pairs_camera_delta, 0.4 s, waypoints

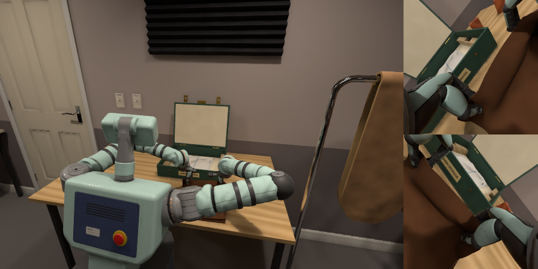R 105 282 1038, -1 96 28, 1 -28 96, 4, tips 16 33 104, 18 54 103, 7 45 108. L -70 262 1080, -4 96 28, -32 25 -91, 6, tips 12 -20 105, 19 -39 104, 3 -39 106. Base. Camera 703, 1 -93 -37

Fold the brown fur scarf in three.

R: position x=+1 y=-21 z=-35 rotation rx=+5.2 ry=+1.7 rz=+0.8 grip=-4 thumb thumb_x=+0 thumb_y=+19 thumb_z=-8 index index_x=-1 index_y=-1 index_z=+0 middle middle_x=-3 middle_y=-13 middle_z=-7 | L: position x=-6 y=-19 z=-40 rotation rx=+4.9 ry=+0.7 rz=-1.5 grip=-6 thumb thumb_x=+2 thumb_y=-26 thumb_z=-8 index index_x=-3 index_y=+14 index_z=-7 middle middle_x=+2 middle_y=+9 middle_z=-5
